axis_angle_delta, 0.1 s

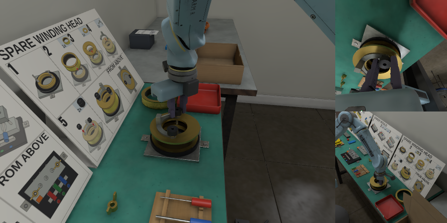R 414 -359 853, 0 1 -100, -71 -70 -1, 24. Camera 370 122 1171, 13 -82 -56, -99 -16 -1

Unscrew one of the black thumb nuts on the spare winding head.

position: 0.0 -0.1 0.0; rotation: 0.00 0.00 1.00 3.7; gripper: 0.0
